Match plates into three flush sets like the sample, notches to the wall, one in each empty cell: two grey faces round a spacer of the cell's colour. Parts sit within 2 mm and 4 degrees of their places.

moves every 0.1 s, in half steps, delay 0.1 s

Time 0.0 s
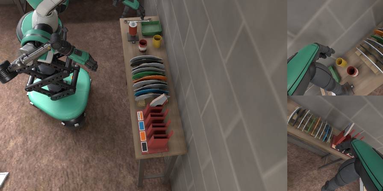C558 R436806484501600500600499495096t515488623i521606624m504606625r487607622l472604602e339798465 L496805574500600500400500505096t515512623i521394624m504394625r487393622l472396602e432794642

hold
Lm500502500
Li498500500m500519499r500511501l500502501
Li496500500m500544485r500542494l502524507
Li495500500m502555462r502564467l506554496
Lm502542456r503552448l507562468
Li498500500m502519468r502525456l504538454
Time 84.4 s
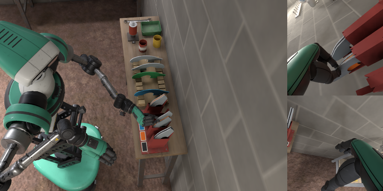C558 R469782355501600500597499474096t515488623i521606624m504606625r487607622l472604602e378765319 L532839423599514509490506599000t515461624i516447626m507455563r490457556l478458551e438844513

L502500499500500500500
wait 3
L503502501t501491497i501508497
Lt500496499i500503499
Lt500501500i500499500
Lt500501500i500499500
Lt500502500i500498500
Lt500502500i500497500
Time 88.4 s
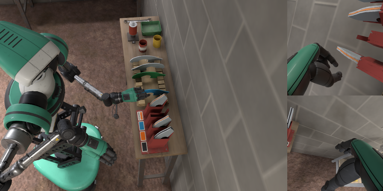C558 R470782355501600500597499474096t515488623i521606624m504606625r487607622l472604602e378765319 L519844467582535545449581530006t515468624i515438625m506456574r490460566l479461559e404860510

L498508573448466496500e503500492
L501508574450466495500e510500497
L501508574450466495500e511498494
L501510574450466495500e517496502
L499510575448466496500e515496499
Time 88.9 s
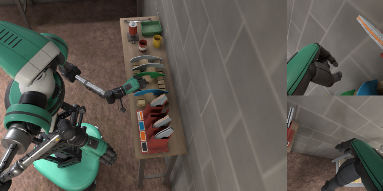C558 R470782355501600500597499474096t515488623i521606624m504606625r487607622l472604602e378765319 L518847486570553547452585476006t515468624i515438625m506456574r490460566l479461559e405860510

L500510577449466498500e519496506
L500510577451466497500e516496501
L500512577451466497500e515496499
L500514577450468495500e515496503
L500512577450468495500e516496501
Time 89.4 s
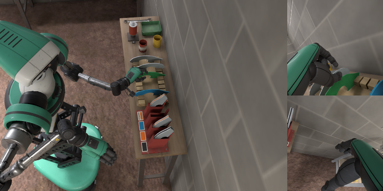C558 R470782355501600500597499474096t515488623i521606624m504606625r487607622l472604602e378765319 L517851506560570538470564429006t515468624i515438625m506456574r490460566l479461559e409859511

L501512579451468497500e519496501
L500514577449468498500e520492503
L500516577451468497500e519494501
L500514572454468495500e520492508
L500516568458472497500e520492512
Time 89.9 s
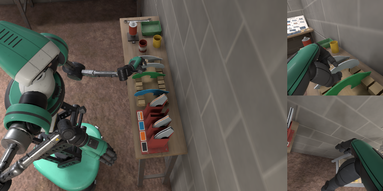C558 R470782355501600500597499474096t515488623i521606624m504606625r487607622l472604602e378765319 L517856525555581520496526404006t515468624i515438625m506456574r490460566l479461559e413857512

L500514559462476497500e517492507
L499514550470480498500
L499520537477484499500
L500524525484488499500
L500516513
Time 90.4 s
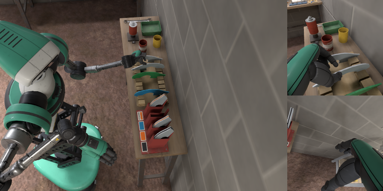C558 R470782355501600500597499474096t515488623i521606624m504606625r487607622l472604602e378765319 L517861536554584507513501401006t515468624i515438625m506456574r490460566l479461559e416856512

L500506504497498499500
hold
hold
L498514501503500501500
L499530503
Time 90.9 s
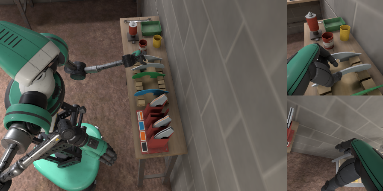C558 R470782355501600500597499474096t515488623i521606624m504606625r487607622l472604602e378765319 L517862536554584507514500401006t515468624i515438625m506456574r490460566l479461559e415857512

L499536503
L500532500
L500524500e492500511
L500516500e496498518
hold
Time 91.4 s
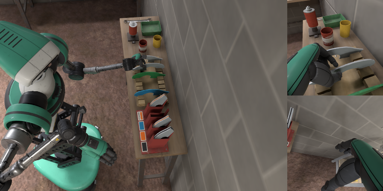C558 R470782355501600500597499474096t515488623i521606624m504606625r487607622l472604602e378765319 L517870537554584508514500401006t515468624i515438625m506456574r490460566l479461559e413857513

hold
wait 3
Lt500497500i501505500
hold
Lt499497500i500505500
Lt499497500i500505500
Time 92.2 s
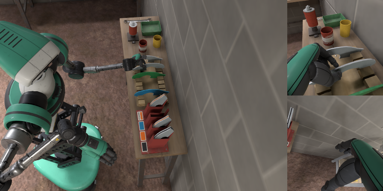C558 R470782355501600500597499474096t515488623i521606624m504606625r487607622l472604602e378765319 L517870537554584508514500401001t516466624i516443625m506456574r490460566l479461559e413857513

Lt499497500i500505500
Lt500497501i501505500
Lt500496500
Lt501497499i501504498
Lt501493497i501508497m501500498r500500497l500499498
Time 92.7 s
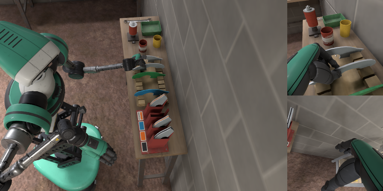C558 R469782355501600500597499474096t515488623i521606624m504606625r487607622l472604602e378765319 L517870537554584508514500401000t515463625i516446626m506456574r490460566l479461559e413857513

Lt501491496i501510495m501500497l501500497
L500490500i501509497r500500497l501499497
L499472498t501490497i502510497m500500497r500500497l501499497
L500448496503504501500m500500497r500500497
L501426488507510501500m500500497r500500497l500500498
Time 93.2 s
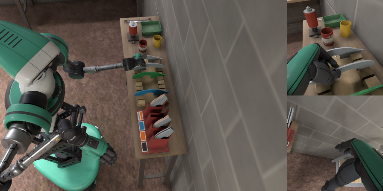C558 R470782355501600500597499474096t515488623i521606624m504606625r487607622l472604602e378765319 L517867536554584508513500401000t515463624i517448626m507456570r490460562l479460556e414857514

L502416474517520502500m500500497r500500497l500500498
L502418456527534504500e506490528
L502426444533544503500i501510496m500500497r500499497l500499498e499490537
L502432440538548503500e496490539
L501438438539548502500m500500497l500499498e497488538
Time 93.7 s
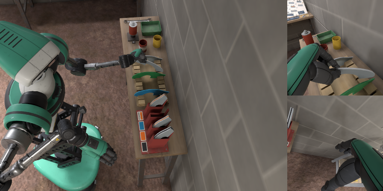C558 R470782355501600500597499474096t515488623i521606624m504606625r487607622l472604602e378765319 L517847527554583511487521403000t514462624i517448626m507456566r490459558l479459553e416854520

L501440438539548502500t503491497m500499498r499499499e500484538
L500442436538548503500e504482538
L500440436539550504500
L501440438539550504500r500499499
L501442438538548503500
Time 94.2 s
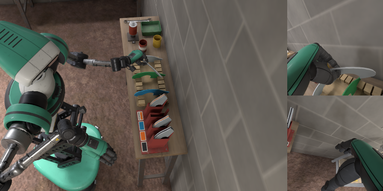C558 R470782355501600500597499474096t515488623i521606624m504606625r487607622l472604602e378765319 L518831511557580516448551431000t514462624i516448626m507455563r490458557l478459551e418849530

L501444438538548503500
L501444438538550503500
L501444438538550503500e527462533
L499446437538548503500e528460532
L494450438538548503500
